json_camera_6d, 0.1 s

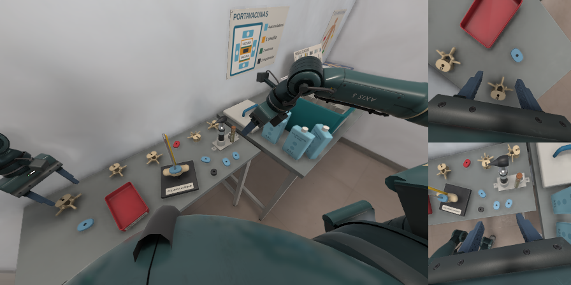R 129 -52 480, -29 41 87, 74 -48 47, 66. L -489 157 461, 20 73 66, -34 68 -65, 66. Base. Camera 564, 0 -69 -72
{"right": {"position": [0.129, -0.052, 0.480], "rotation": [-0.611, -0.774, 0.164, 0.737, -0.482, 0.474], "gripper": 0.066}, "left": {"position": [-0.489, 0.157, 0.461], "rotation": [0.919, 0.098, -0.382, -0.343, 0.678, -0.651], "gripper": 0.066}, "base": [0.000, 0.000, 0.000]}

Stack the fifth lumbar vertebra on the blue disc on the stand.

{"right": {"position": [0.129, -0.052, 0.479], "rotation": [-0.612, -0.774, 0.164, 0.737, -0.482, 0.474], "gripper": 0.066}, "left": {"position": [-0.535, 0.173, 0.485], "rotation": [0.920, 0.219, -0.324, -0.383, 0.667, -0.639], "gripper": 0.066}, "base": [0.000, 0.000, 0.000]}
